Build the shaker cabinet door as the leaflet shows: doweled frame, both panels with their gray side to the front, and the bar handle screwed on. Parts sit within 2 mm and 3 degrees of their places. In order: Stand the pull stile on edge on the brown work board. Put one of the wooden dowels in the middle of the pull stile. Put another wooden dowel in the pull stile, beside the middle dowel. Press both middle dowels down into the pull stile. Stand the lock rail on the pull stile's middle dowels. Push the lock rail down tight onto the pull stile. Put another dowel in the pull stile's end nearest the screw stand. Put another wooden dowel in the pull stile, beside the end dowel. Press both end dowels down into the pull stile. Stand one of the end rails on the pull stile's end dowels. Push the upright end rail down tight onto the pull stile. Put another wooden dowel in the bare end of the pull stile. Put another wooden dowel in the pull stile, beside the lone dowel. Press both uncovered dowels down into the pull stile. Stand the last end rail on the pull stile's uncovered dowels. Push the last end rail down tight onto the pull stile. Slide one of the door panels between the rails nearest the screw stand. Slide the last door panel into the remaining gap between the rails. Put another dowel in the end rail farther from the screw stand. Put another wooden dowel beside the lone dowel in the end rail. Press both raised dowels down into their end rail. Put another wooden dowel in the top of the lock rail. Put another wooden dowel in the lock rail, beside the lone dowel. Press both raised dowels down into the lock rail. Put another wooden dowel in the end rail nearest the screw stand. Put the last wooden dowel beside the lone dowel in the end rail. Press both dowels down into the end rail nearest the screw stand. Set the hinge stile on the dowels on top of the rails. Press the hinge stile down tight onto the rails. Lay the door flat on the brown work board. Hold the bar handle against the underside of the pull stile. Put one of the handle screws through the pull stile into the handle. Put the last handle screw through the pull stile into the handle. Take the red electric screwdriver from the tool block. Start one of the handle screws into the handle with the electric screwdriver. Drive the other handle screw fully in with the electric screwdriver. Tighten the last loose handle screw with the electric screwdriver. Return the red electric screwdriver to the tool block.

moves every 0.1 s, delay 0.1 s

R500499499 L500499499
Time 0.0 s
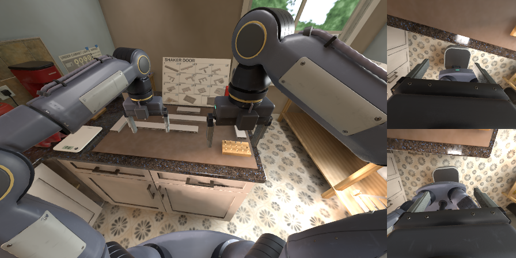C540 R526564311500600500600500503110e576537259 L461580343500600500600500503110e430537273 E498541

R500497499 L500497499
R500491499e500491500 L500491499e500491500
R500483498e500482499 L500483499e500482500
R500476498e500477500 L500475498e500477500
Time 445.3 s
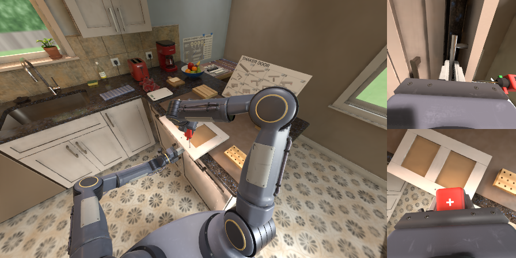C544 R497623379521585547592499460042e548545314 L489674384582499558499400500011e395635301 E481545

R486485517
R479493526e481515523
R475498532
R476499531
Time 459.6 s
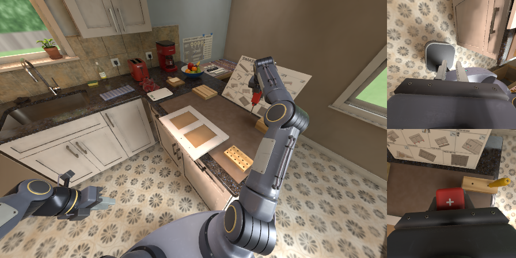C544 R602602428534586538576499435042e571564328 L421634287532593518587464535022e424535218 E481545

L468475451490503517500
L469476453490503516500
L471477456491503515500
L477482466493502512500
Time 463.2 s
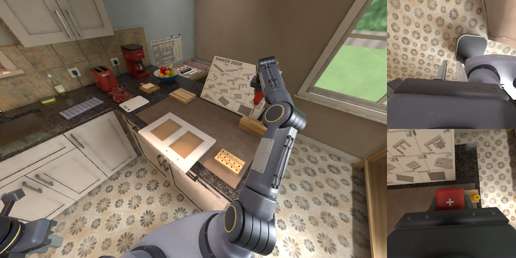C544 R604602428534586539575499434042e572566329 L402620260500600500594500533022e447539200 E481545

R500514497
R500508498
R499501498
hold
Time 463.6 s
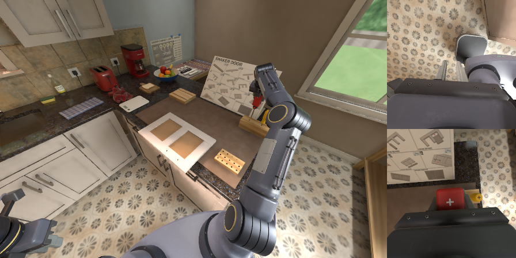C544 R604608428535585539575499434042e573565328 L402620260500600500594500533022e447539200 E481545

R499498498
hold
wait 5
R498497498
hold
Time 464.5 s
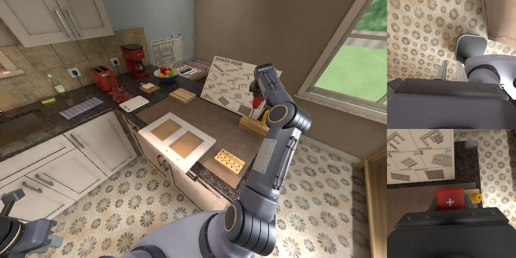C544 R604609428535585539575499434042e573565328 L402620260500600500594500533022e447539200 E481545

hold
hold
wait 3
R500502499501500500500
R500506499501500501500
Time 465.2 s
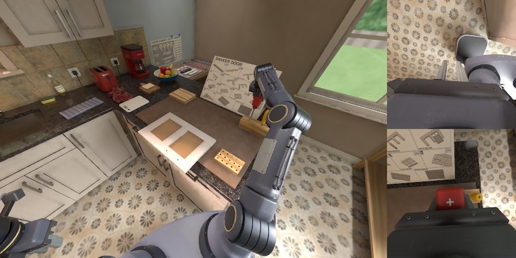C544 R604609428535585539575499434042e573565327 L402620260500600500594500533022e447539200 E481545

R500509499
R499509499
R499509499
R499507498
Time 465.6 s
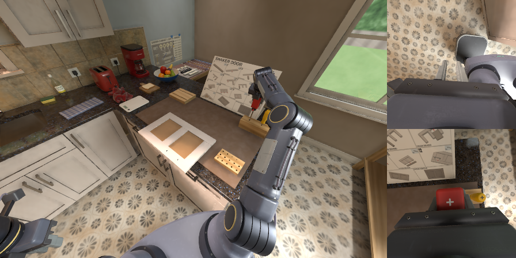C544 R604613428534585539575500434042e574565327 L402620260500600500594500533022e447539200 E481545

hold
R499499498
R499498498500501501500
R499498498
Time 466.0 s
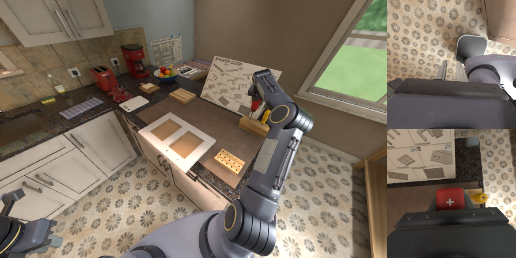C544 R604615428534585539575500434042e575565327 L402620260500600500594500533022e447539200 E481545

hold
R499499498
R499506498
R499514498
R499522498
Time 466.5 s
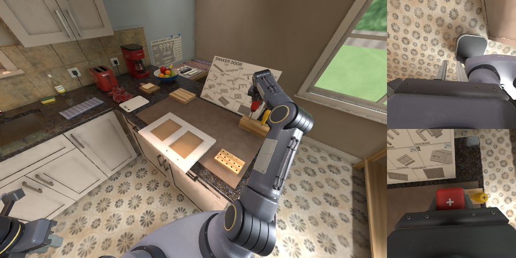C544 R604616428534585539575501434042e575565327 L402620260500600500594500533022e447539200 E481545

R499526498
R499522498
R499514498
R499505498
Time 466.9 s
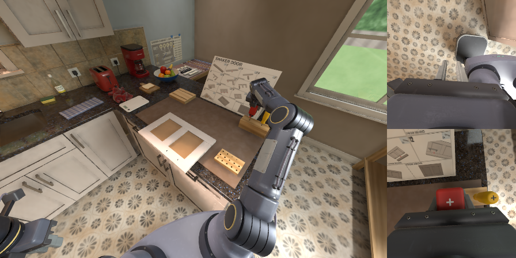C544 R604626428534585539575500434042e576567327 L402620260500600500594500533022e447539200 E481545

hold
hold
hold
hold
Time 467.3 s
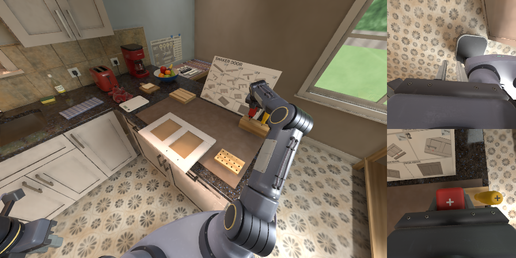C544 R604628428534585539575501434042e576567328 L402620260500600500594500533022e447539200 E481545

R499499498500500500524
hold
R499498498
hold
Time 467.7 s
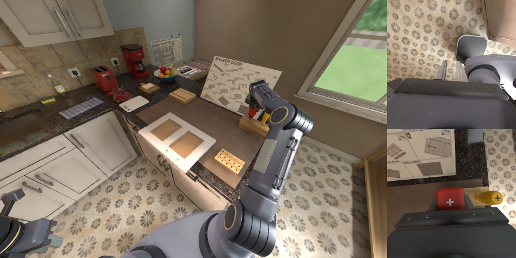C544 R604629428534585540575501434042e576567328 L402620260500600500594500533022e447539200 E481545

hold
hold
hold
hold
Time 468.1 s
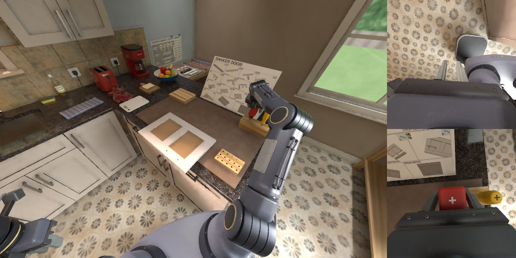C544 R604628428534585539575501434066e576567328 L402620260500600500594500533022e447539200 E481545

R498496497
R496490495
R493480490
R489470485
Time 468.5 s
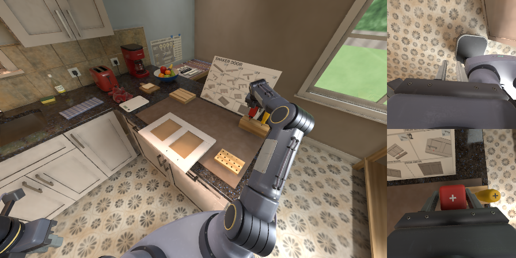C544 R603626427534585539575500434066e576566327 L402620260500600500594500533022e447539200 E481545

R486462482
R484460481e497480481
R484460481
R485461481
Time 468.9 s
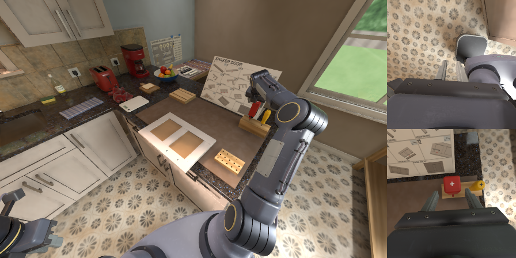C544 R597611420534585540575501434066e574558320 L402620260500600500594500533022e447539200 E481545

R487466483
R490475488
R495486493
R498494497
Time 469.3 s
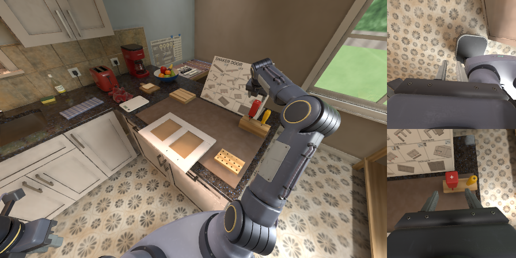C544 R592599415534585539575501434066e572551314 L402620260500600500594500533022e447539200 E481545

hold
hold
hold
hold
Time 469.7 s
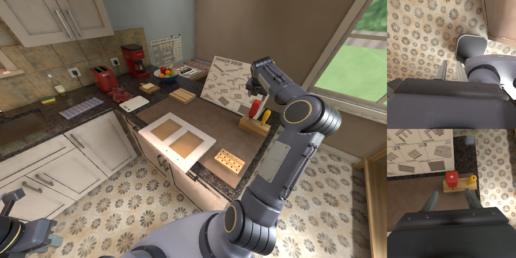C544 R592598415534585539575501434066e572551313 L402620260500600500594500533022e447539200 E481545

hold
hold
hold
hold
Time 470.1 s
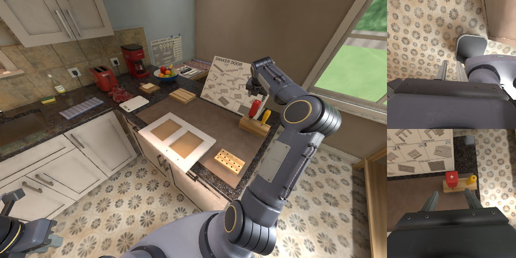C544 R592598415534585539575501434066e572551313 L402620260500600500594500533022e447539200 E481545

done
